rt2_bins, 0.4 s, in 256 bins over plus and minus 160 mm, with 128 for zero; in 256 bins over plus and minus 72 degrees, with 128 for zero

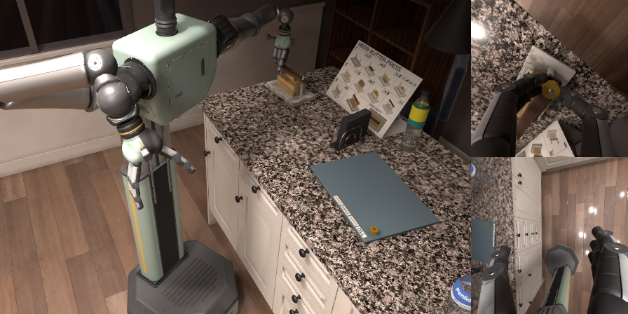R 378 -384 452, 43 8 -90, -38 -89 -26, 126, tips 0 -75 145, 23 74 147, 0 74 147, -23 74 147. L -22 863 139, 2 0 -100, -9 100 0, 26, tips 0 24 146, 23 -11 144, 0 -19 147, -23 -85 143. Base. Camera 980 -928 1187, -45 63 -63, 81 59 1

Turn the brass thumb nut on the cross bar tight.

0 128 128 128 128 128 128 0 128 128 128 128 128 128 128 128 128 128 128 128 128 128 128 128 128 128 190 128 131 128 128 122 129 128 124 128 128 127 127 128 128 128
